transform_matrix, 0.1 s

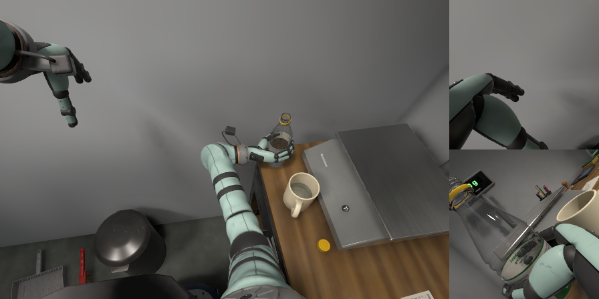R 478 -443 111, 56 -83 4, -83 -56 -2, 36, tips 12 13 104, 18 61 105, 4 62 105. L 405 -22 404, 0 0 -100, -100 0 0, 81, tips 13 10 103, 18 -89 104, 3 -90 105. Camera 82 -214 681, 56 -8 -83, -14 -99 0
right matrix: -0.042 -0.829 0.557 0.478 0.025 -0.558 -0.829 -0.443 0.999 -0.021 0.044 0.111; gripper: 0.036; thumb: 0.012 0.013 0.104; index: 0.018 0.061 0.105; middle: 0.004 0.062 0.105
left matrix: 0.000 -1.000 -0.002 0.405 -1.000 0.000 0.001 -0.022 -0.001 0.002 -1.000 0.404; gripper: 0.081; thumb: 0.013 0.010 0.103; index: 0.018 -0.089 0.104; middle: 0.003 -0.090 0.105

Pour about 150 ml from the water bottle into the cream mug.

right matrix: -0.042 -0.829 0.557 0.478 0.024 -0.558 -0.829 -0.443 0.999 -0.021 0.043 0.112; gripper: 0.021; thumb: 0.015 0.039 0.098; index: 0.017 0.042 0.100; middle: 0.004 0.050 0.102
left matrix: 0.000 -1.000 -0.001 0.405 -1.000 0.000 0.001 -0.022 -0.001 0.001 -1.000 0.404
